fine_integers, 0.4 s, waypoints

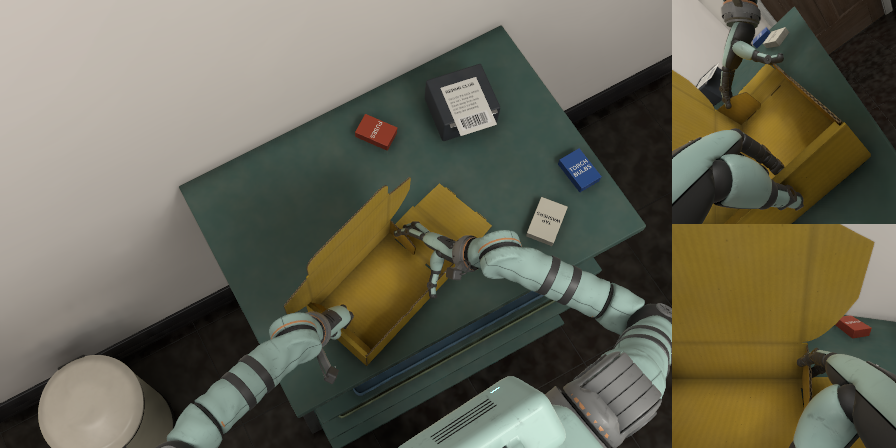R 453 -192 833, 4 66 -75, 98 -16 -10, 81, tips 14 -31 89, 19 111 89, 0 112 89. L 430 -2 828, -3 9 -100, -30 95 9, 1, tips 11 -35 106, 13 -60 104, 5 -38 52. Base. Camera 37 166 2469, 33 -16 -93, -56 -82 -5
45279,-19170,83333,-19634,-16041,-6425,8060,1438,-3138,8857,1941,11068,8934,-22,11231,8936,42965,-220,82814,4749,-30884,-1450,108,1128,-3539,10560,1330,-6016,10443,523,-3798,5154,0,0,0

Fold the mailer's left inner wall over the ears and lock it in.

45218,-18805,82698,-19419,-15969,-6491,8060,859,-2853,9037,-557,11779,7451,1743,7755,9800,43067,-286,81421,4710,-30665,-2875,0,1486,-5871,9672,1425,-4810,10220,521,-3777,5303,-12,8,0
